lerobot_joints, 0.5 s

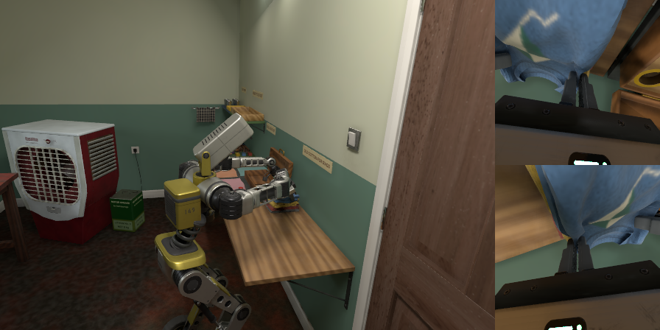R joints 89 -8 -99 44 -107 59 -104, 640 81 840, 52 13 -85, 20 95 26, 5. L joints 84 27 -85 46 -85 61 -6, 683 200 840, 39 -30 -87, 40 91 -14, 6. Torso joints 304. Base. Camera -483 -1149 1570, 52 80 -31, 84 -54 3
{"right_j1.pos": 89.2, "right_j2.pos": -8.4, "right_j3.pos": -99.3, "right_j4.pos": 44.3, "right_j5.pos": -106.9, "right_j6.pos": 58.9, "right_j7.pos": -104.2, "right_grip.pos": 5, "left_j1.pos": 84.5, "left_j2.pos": 26.7, "left_j3.pos": -85.2, "left_j4.pos": 45.8, "left_j5.pos": -84.6, "left_j6.pos": 60.7, "left_j7.pos": -5.8, "left_grip.pos": 6, "t1.pos": 303.8, "forward.pos": 0.0, "left.pos": 0.0, "turn_left.pos": 0.0}

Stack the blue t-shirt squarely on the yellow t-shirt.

{"right_j1.pos": 89.0, "right_j2.pos": -8.5, "right_j3.pos": -99.6, "right_j4.pos": 44.1, "right_j5.pos": -107.0, "right_j6.pos": 58.8, "right_j7.pos": -104.8, "right_grip.pos": 5, "left_j1.pos": 84.2, "left_j2.pos": 26.7, "left_j3.pos": -85.2, "left_j4.pos": 45.8, "left_j5.pos": -84.7, "left_j6.pos": 60.4, "left_j7.pos": -5.9, "left_grip.pos": 3, "t1.pos": 303.7, "forward.pos": 0.0, "left.pos": 0.0, "turn_left.pos": 0.0}
